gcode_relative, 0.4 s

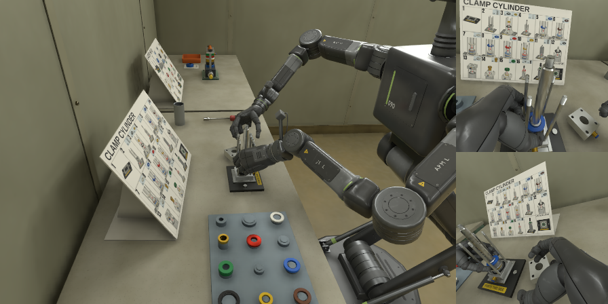R 511 -186 83, 0 85 -53, 100 0 0, 60, tips 15 9 124, 24 84 125, 6 84 125, -10 40 66, -22 39 59. L 544 -28 68, 14 -65 -75, -98 -20 0, 23, tips 15 -19 125, 15 -71 126, 6 -43 72, -10 -41 65, -22 -40 58. Base. Camera 678 780 614, -8 -85 -53, -100 8 2

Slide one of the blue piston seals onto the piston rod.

T2 G91 G1 X-0.7 Y-0.7 Z-11.1 A-0.4 B0.4 C0.0 S21.8
T2 M100 (thumb) 0.0 1.5 0.1
T2 M100 (index) 0.0 -3.3 0.2
T2 M100 (little) -0.2 -0.8 1.0
